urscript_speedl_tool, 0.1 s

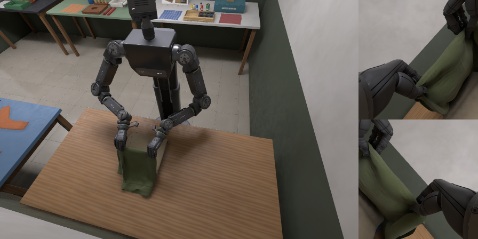R -368 880 404, -9 76 -64, 7 -63 -77, 1, tips 15 30 105, 14 44 106, 4 43 105, -10 38 102, -23 40 92. L -201 880 361, -23 77 -60, 43 63 65, 2, tips 14 -25 105, 19 -41 105, 2 -39 106, -11 -39 102, -23 -40 92. Base. Camera 1045, -3 82 57, 100 4 0

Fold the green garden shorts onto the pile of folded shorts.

speedl(in_tool([0.000, 0.000, 0.000, 0.00, 0.00, 0.00]), a=5) # right
rq_move(255) # right
set_thumb([0.000, 0.000, 0.000]) # right
set_index([0.000, 0.000, 0.000]) # right
set_middle([0.000, 0.000, 0.000]) # right
set_ring([0.000, 0.000, 0.000]) # right
set_little([0.000, 0.000, 0.000]) # right
speedl(in_tool([0.000, 0.000, 0.000, 0.00, 0.00, 0.00]), a=5) # left
rq_move(254) # left
set_thumb([0.000, 0.000, 0.000]) # left
set_index([0.000, 0.000, 0.000]) # left
set_middle([0.000, 0.000, 0.000]) # left
set_ring([0.000, 0.000, 0.000]) # left
set_little([0.000, 0.000, 0.000]) # left
set_base([0.000, 0.000, 0.00])
